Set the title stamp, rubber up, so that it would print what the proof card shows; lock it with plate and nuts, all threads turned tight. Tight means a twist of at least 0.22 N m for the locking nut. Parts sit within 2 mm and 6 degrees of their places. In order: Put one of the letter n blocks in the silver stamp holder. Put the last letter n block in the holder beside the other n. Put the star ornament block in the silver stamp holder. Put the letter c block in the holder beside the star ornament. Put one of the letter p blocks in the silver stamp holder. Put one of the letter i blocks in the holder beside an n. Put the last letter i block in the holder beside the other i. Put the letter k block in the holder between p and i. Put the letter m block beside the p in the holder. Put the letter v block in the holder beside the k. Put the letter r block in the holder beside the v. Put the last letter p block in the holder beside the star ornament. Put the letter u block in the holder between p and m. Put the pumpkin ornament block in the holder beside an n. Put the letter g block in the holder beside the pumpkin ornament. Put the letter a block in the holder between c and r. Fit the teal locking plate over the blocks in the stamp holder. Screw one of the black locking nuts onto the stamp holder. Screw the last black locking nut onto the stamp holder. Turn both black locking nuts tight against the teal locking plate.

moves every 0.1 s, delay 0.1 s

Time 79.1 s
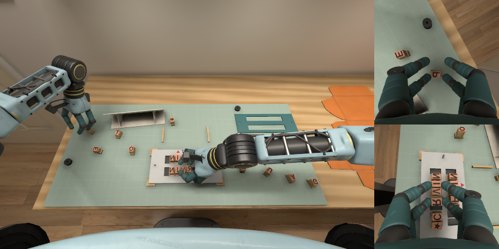C557 R501635294442581509500489599016t519484631i519516631m481517631r481483631e606568281 L403635333480591463412500548022t519520629i519482629m481483629r481518629e398569279 E500557

R502504498 L501511498
R503502497 L501510498t500502500
R501502498498500496500 L501509499m500498500
R498504499495500491500 L501507499
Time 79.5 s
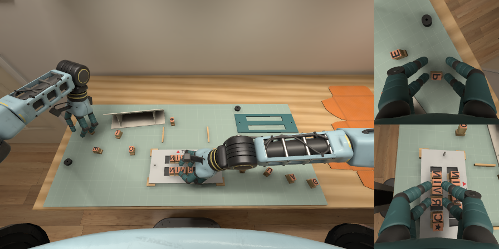C557 R502637294442581509500489599016t519484631i519516631m481517631r481483631e606569281 L403639333479590462412500548031t519524631i519477631m481477631r481524631e400570280 E500557

R494506502492500486500m500489496 L500505499
R493508504491500484500r500510496 L500503499
R494505503493500488500
R497502501496500493500e485496512
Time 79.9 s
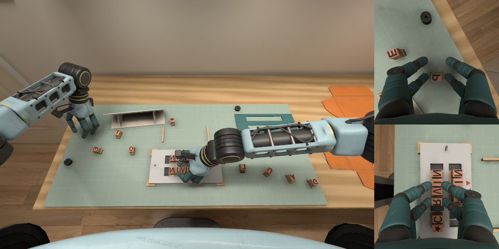C557 R500639294454589502499498600016t519484631i519516631m481517631r481484631e600569286 L403641333479590462413500548032t519524631i519477631m481476631r481524631e400571280 E500557

hold
Rm500488496
hold
hold
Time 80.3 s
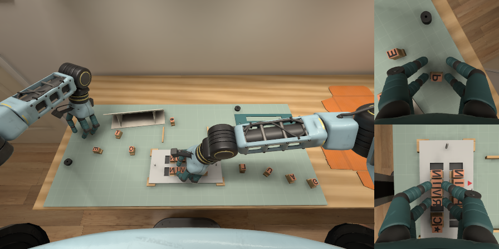C557 R500640295458591499499500600016t519484631i519516631m481517631r481483631e596568289 L403641333479590463412500548032t519524631i519477631m481476631r481524631e400571280 E500557

Rr500511496
Rt500493500i500507500m500495497r500504497 Lt500495500i500505500m500505500r500494500
R501499499t500489500i500511500m500501498r500498497 L500500499
Rm500503498r500496498 Lt500495500i500505500m500505500
R501498499m500505499r500495499 Lt500495500i500505500m500505500r500495500
